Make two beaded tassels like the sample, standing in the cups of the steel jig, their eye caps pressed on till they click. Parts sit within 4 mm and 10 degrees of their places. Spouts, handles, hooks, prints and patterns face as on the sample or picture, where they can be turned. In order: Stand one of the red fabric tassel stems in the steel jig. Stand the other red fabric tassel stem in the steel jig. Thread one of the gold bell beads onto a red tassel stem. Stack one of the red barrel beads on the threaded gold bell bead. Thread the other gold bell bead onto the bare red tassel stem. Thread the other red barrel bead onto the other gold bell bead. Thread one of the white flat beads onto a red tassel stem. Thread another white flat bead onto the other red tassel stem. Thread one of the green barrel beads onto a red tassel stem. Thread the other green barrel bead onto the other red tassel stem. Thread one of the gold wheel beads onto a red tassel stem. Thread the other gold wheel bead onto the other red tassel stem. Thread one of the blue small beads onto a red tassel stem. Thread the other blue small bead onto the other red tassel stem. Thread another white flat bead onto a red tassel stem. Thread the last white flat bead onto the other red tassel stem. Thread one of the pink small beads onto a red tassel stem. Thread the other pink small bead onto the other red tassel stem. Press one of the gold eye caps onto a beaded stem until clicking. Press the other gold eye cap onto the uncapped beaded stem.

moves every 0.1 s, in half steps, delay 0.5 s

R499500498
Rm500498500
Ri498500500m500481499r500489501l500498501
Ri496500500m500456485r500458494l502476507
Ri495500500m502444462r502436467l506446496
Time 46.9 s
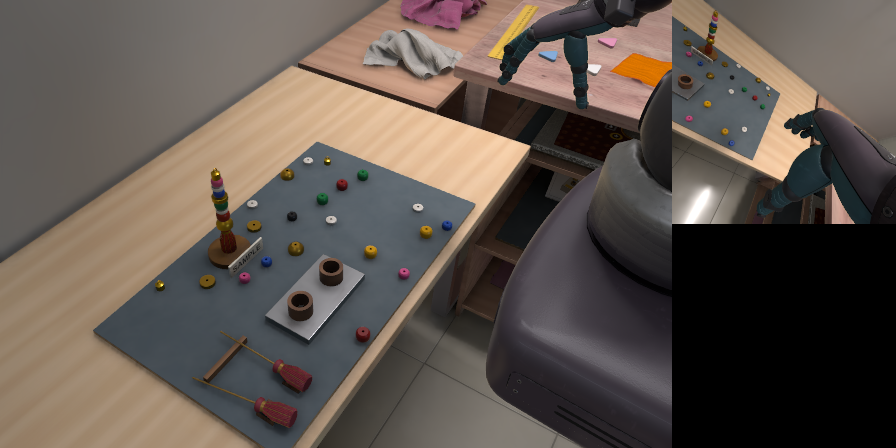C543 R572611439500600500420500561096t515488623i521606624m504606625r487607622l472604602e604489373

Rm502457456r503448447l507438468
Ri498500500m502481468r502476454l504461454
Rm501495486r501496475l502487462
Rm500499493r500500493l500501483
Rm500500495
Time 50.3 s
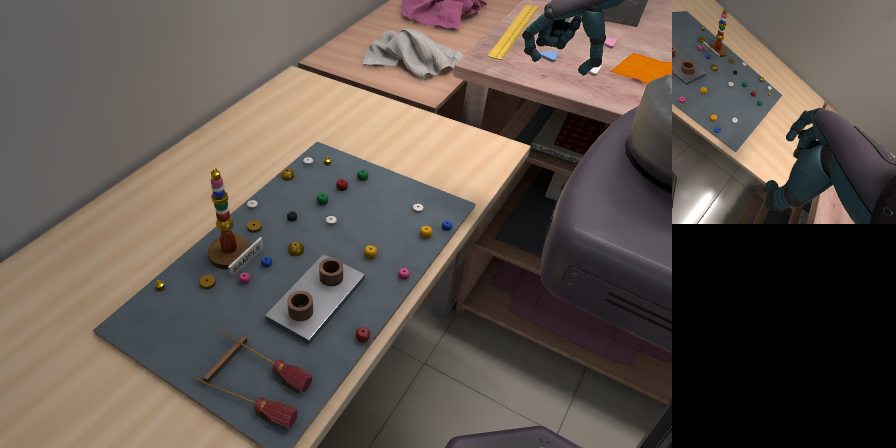C543 R582613458498600494408500540036t516511616i515580612m506544574r490540566l479539560e620491403

R400550412493470501500t500497500i500497500m501500500r500501500
R400550412493470501500t500499500m501500500
R399550410493470501500t500502500m500500501e441550572
R400552412493472501500t500504500e430556571
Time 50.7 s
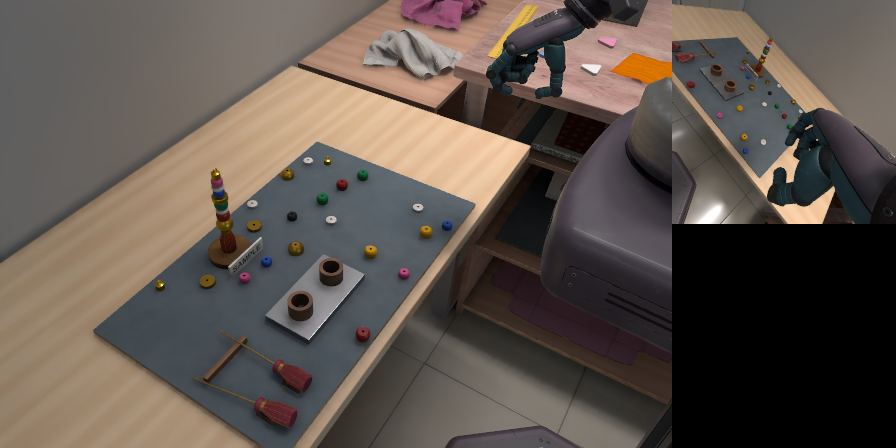C543 R564622443498599487401500515017t517525606i517569608m506544574r490540566l479539560e617496413

R400552412493472498500t500505498i501495497m499500499r500500499l500500499e420560569
R400552412493472498500t500502500i499500500m499500500r500499500l500500501e411566566
R400552412493472498500i499501500m500500499l500500501e400568562
R400554412494472500500i499503501m500500501e391570554
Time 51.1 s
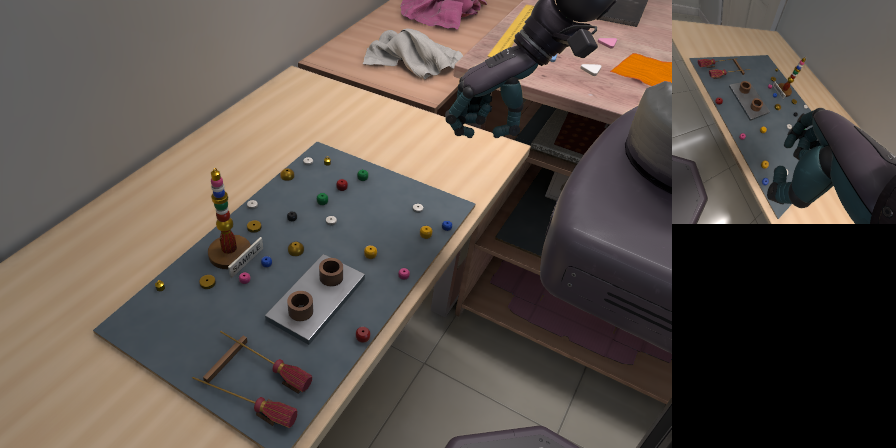C543 R547630428500599483400500497015t517525606i518566608m507544574r490541566l479539559e610504424

R403554412494472500500e378570542
R403556412494472500500
R403556412493472498500
R403556412493470498500
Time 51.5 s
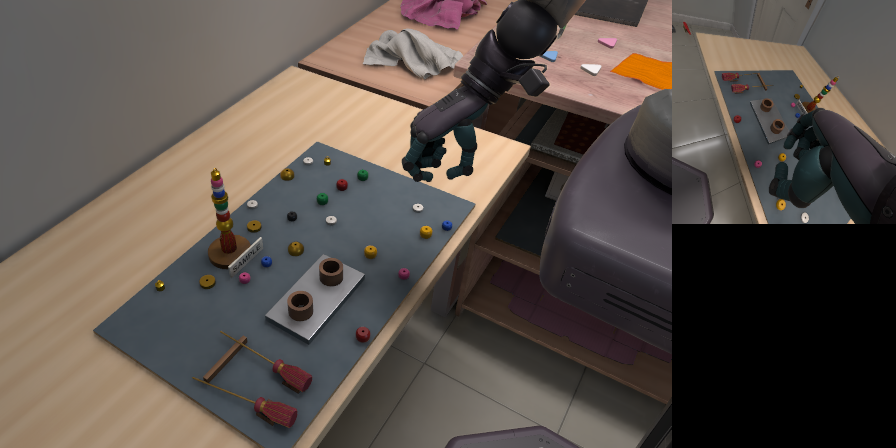C543 R530639414505598479402500481010t517529606i518564607m506543574r490540566l479539559e595514435

R403558412493470498500
R404560414493468498500
R404562414493466495500
R407564417493464495500
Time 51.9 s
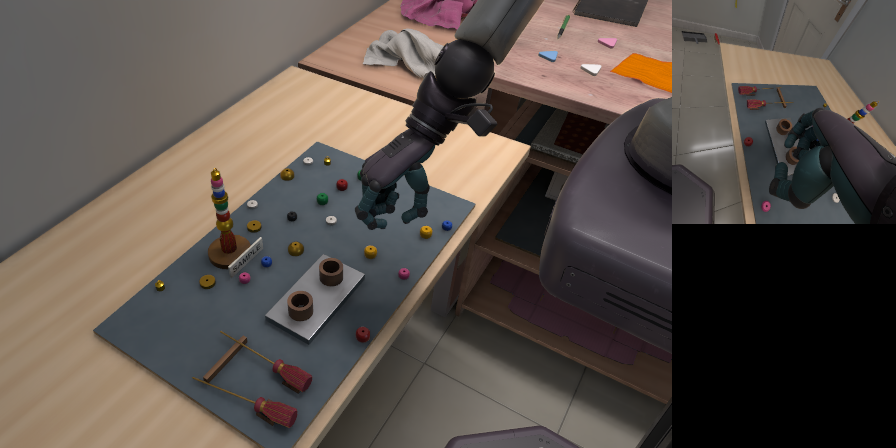C543 R514649399509597476406500465012t517528606i517566607m506543575r490540566l478539560e574526441

R409568420492460494500
R415570423492458494500e357570407
R431568435492456494500
R447562451493458492500
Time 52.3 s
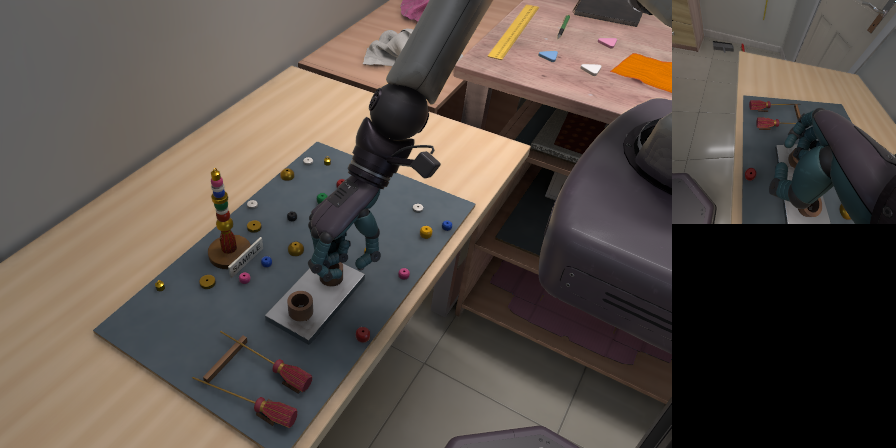C543 R498658385515595474414500449012t517528606i517566607m506543575r490540566l478539560e548536437

R468548469495464494500
R484534485496474495500
R498518494499484498500
hold
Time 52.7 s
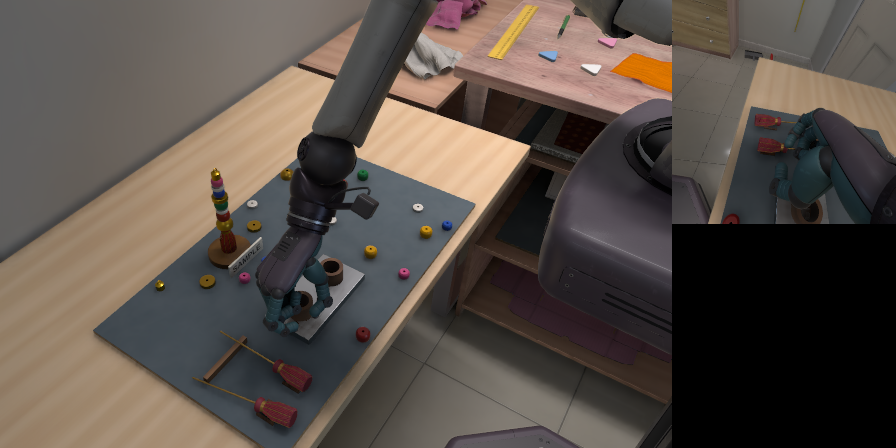C543 R483670372525593474428500430012t517528606i517566607m506543575r490540566l478539560e524547423

hold
hold
hold
R500498500
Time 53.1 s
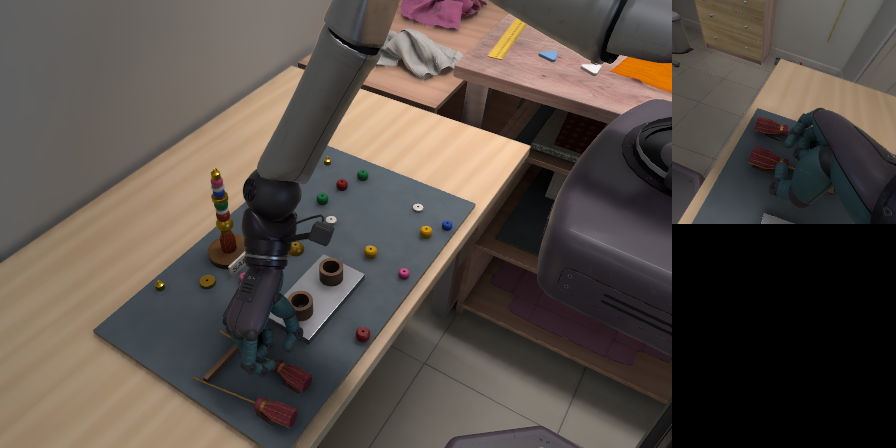C543 R478677367533592477442500418012t517528606i517566607m506543575r490540566l478539560e516555415

R500506500
R500520503
R500530503
R501534504
R501528502
R503518500
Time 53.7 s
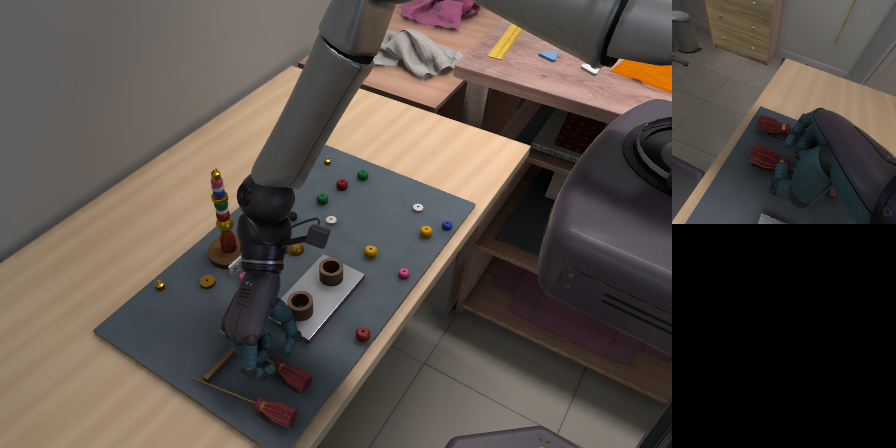C543 R478679367534592478445500417012t517528606i517566607m506543575r490540566l478539560e515556414

hold
hold
Rt500505500i500495500
R501498502
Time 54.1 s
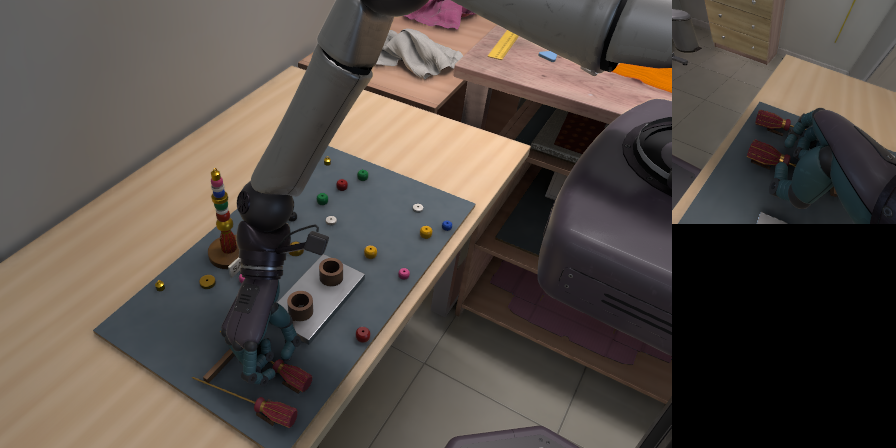C543 R478683367534591478445500417012t517528606i517566607m506543575r490540566l478539560e515561413

hold
Ri500495500
Rt500497500i500499500
R503498500t501500498i501497498m500500498r500501499l501500499
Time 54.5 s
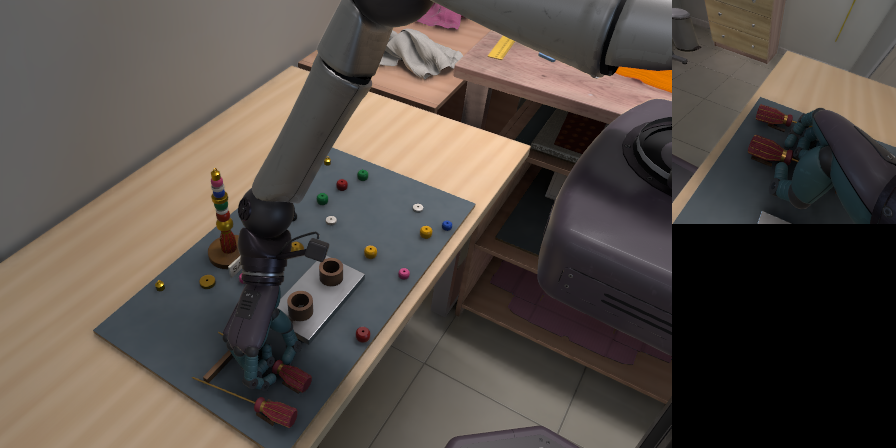C543 R478685367534591478445500417012t517528606i517566607m506543575r490540566l478539560e515562413

Rt501504497i501495496m500500497r500500497l501500497
Rt501508497i501492496m500500497
Rt501506498i501494498m500500497r500500497
Rt500502500i500497500m500500497r500500497l501500497
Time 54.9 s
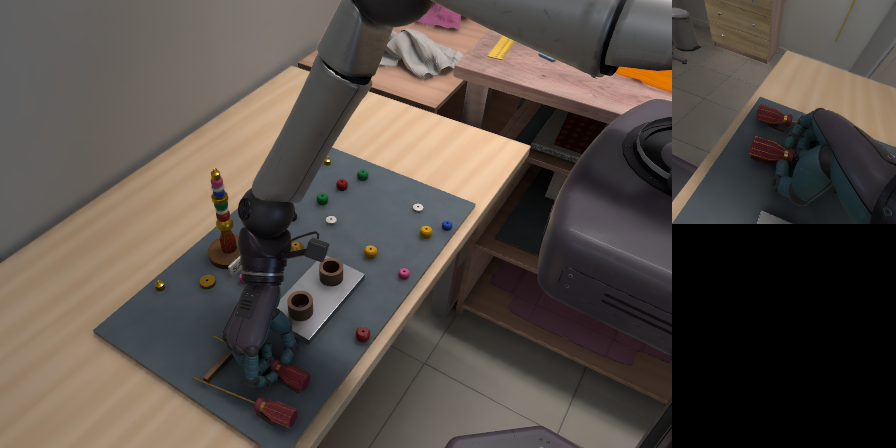C543 R478685367534592478445500417005t517532607i518561608m506543575r490540566l478539560e515562413

Rt500503499m500500497r500500497
Rm500500497r500500497
Rm500500497r500500497l500500498
hold
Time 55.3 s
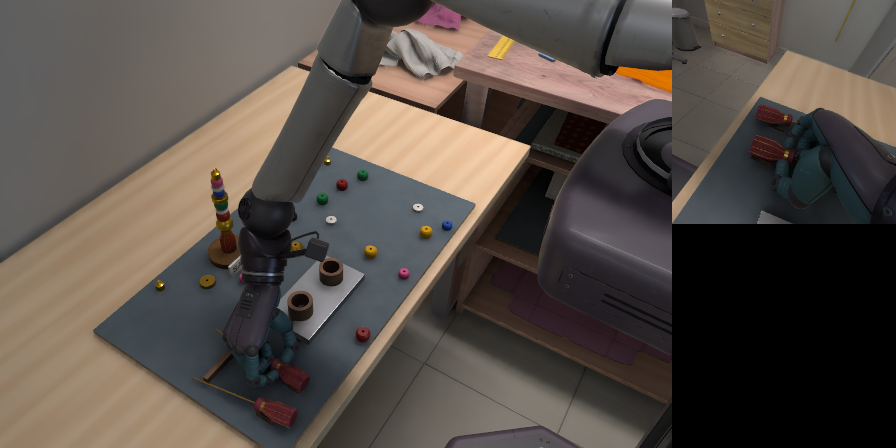C543 R478685367534592478445500417004t518532606i518559606m506543572r490540563l479539557e515562413

Rm500500497r500501498l500501498
hold
R503498500
Rm500501499r499501499l500501499
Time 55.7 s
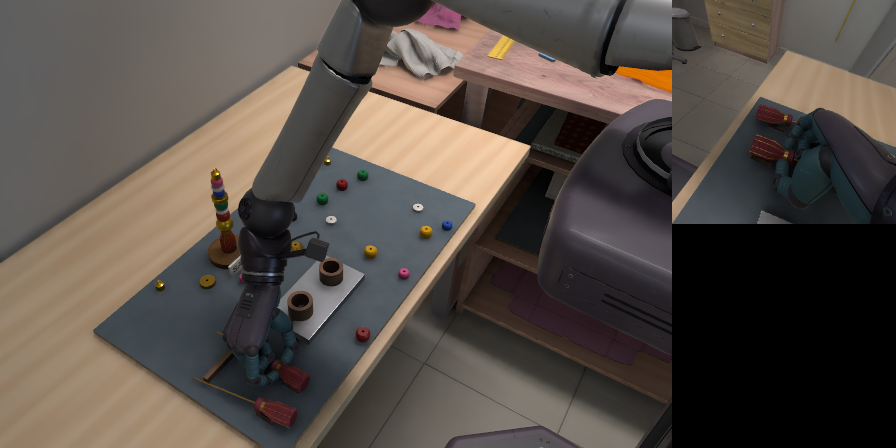C543 R478685367534592478445500417004t518533606i518560608m506543567r490540559l479539554e515562413

R503496500
hold
Ri501496498r500502499
R503498500
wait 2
Re509506511
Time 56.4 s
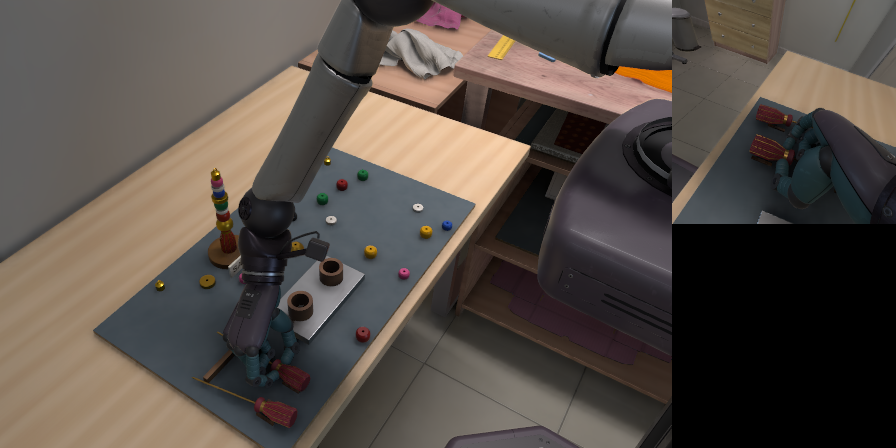C543 R478685367534592478445500417004t518533606i518560608m506544564r490541557l479541552e515562413

Re518514521
Re525520529
Re527528532
R503492500
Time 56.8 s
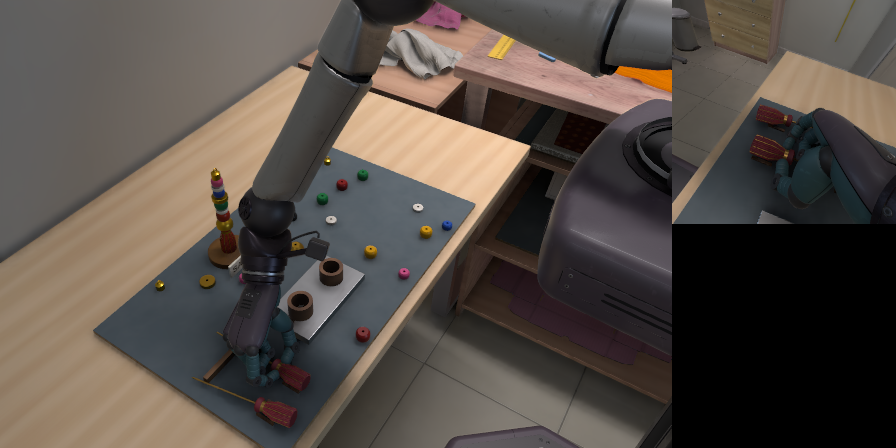C543 R478685367534592478445500417004t518533606i518560608m506544564r490543557l479541552e515562413

R503480500500500503500e521502524
R503472503505502509500e521478524
R505468506511504519500
R508466512520504530500
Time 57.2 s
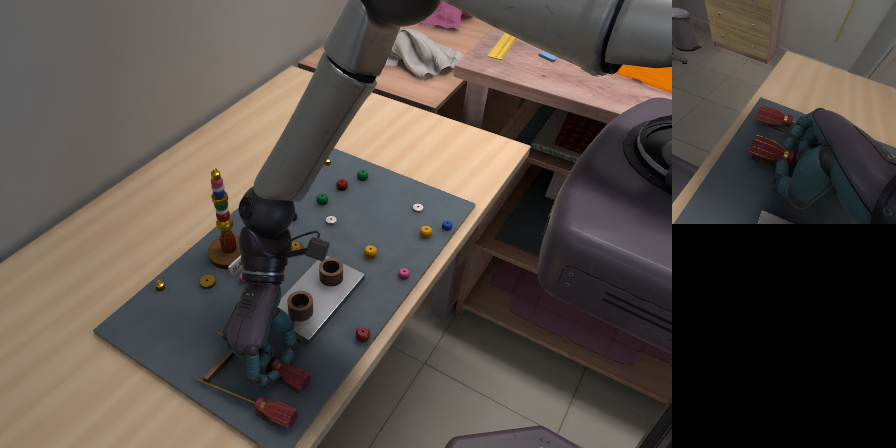C543 R478685367534592478445500417004t518533606i518560608m506544564r490543557l479541552e517563416

R513462521526504536500
R516460531528504539500
R521460540528506539500
R525460547530506540500
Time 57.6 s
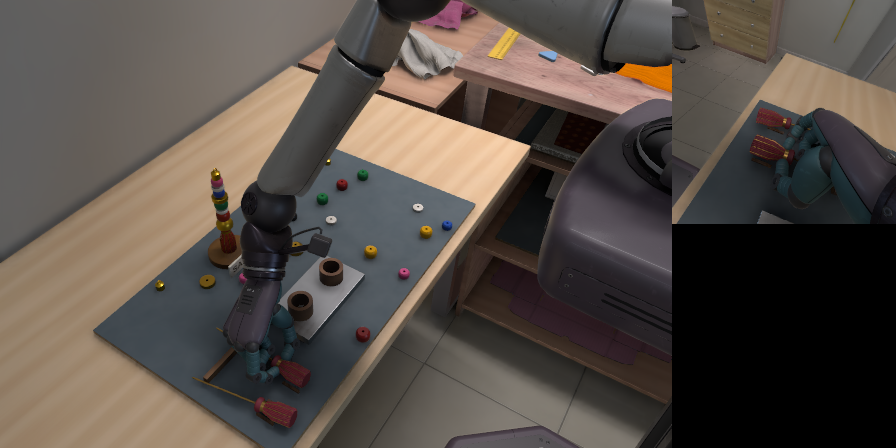C543 R478681367530593480444500417004t518533606i518560608m506544564r490543557l479541552e522562422

R527460553530506540500
R530462559530504540500
R529464565530504540500
R532466568531506539500
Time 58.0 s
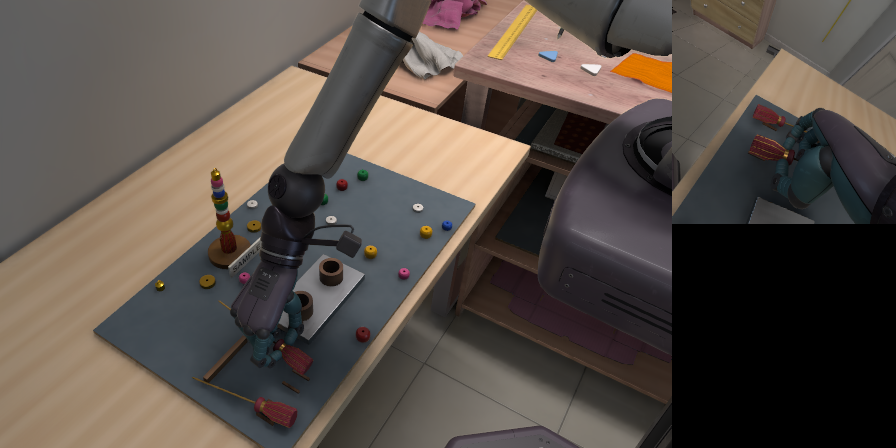C543 R479676372509599494442500419004t518533606i518560608m506544564r490543557l479541552e530553429

R532468568531506539500
R532470568531506539500
R533472566531506539500
R532476565531506539500e621546530
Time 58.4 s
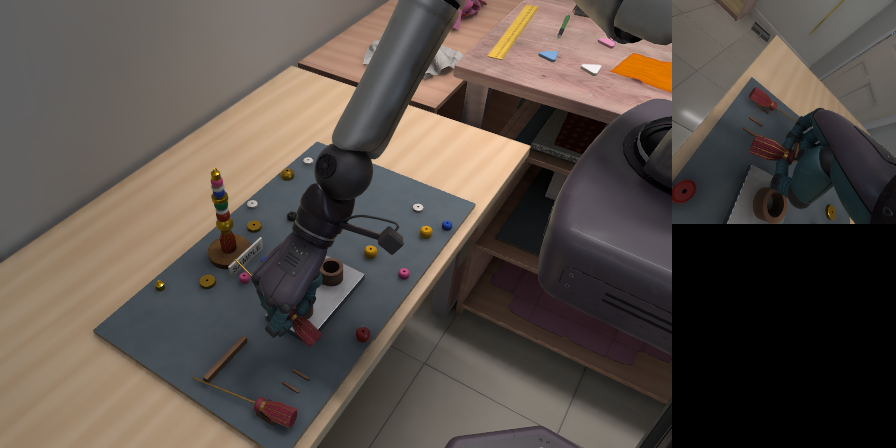C543 R482670382486598511440500420004t518533606i518560608m506544564r490543557l479541552e545549438

R529478562533506538500e620554523
R527482559533506538500
R524486553533506538500
R524492546533506538500
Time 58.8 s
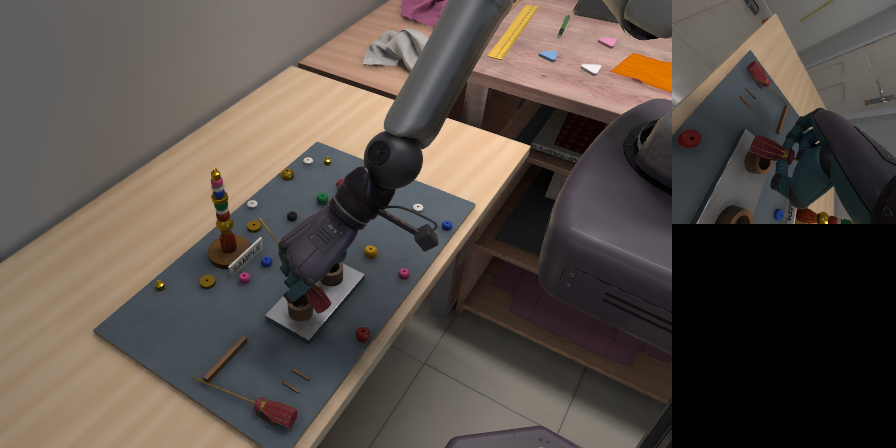C543 R487664395465589529437500423004t518533606i518560608m506544564r490543557l479541552e563552445

R521496537534506537500
R516500528533504535500
R510504518532504534500
R506512510525504526500
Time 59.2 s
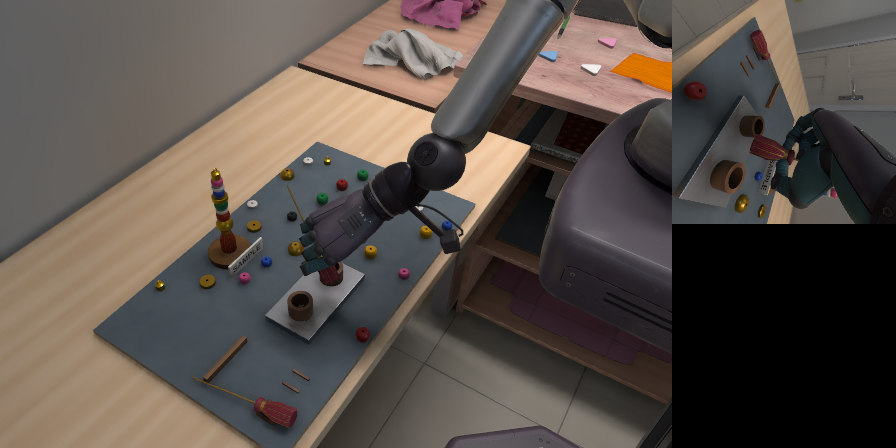C543 R490661406448573545434500425004t518533606i518560608m506544564r490543557l479541552e582562448

R504520502e523558483
R504520499508502509500
hold
R502504499
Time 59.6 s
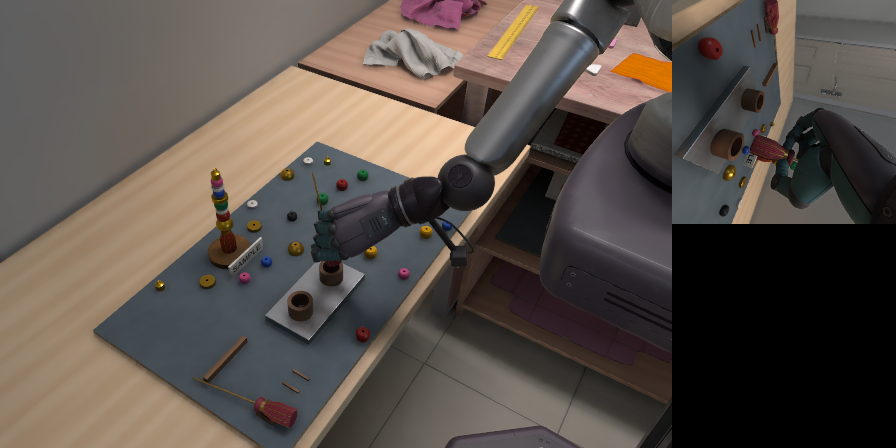C543 R493660412437552558432500427004t518533606i518560607m506544564r490543557l479541552e596574446

hold
hold
hold
hold
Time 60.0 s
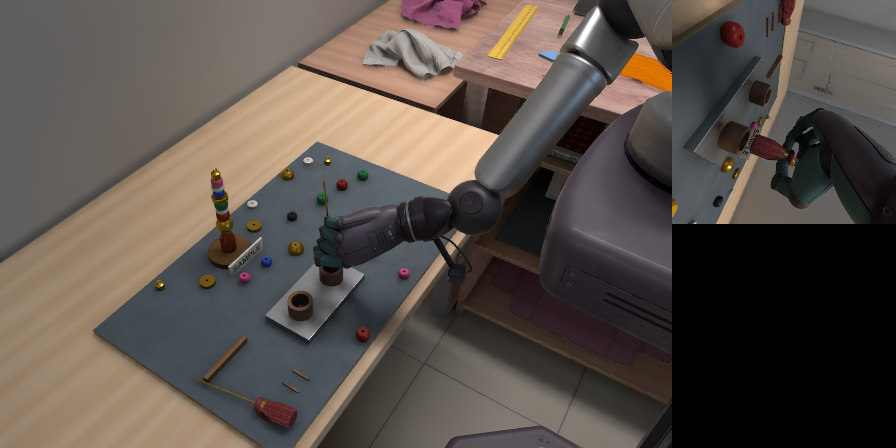C543 R493662412434542562431500427004t518533606i518560607m506544564r490543557l479541552e599582444

R502500499503500503500
R503502500504500505500
R503506500505500509500
R503510500505500509500
R502512499504500507500
R502512499
R502514499
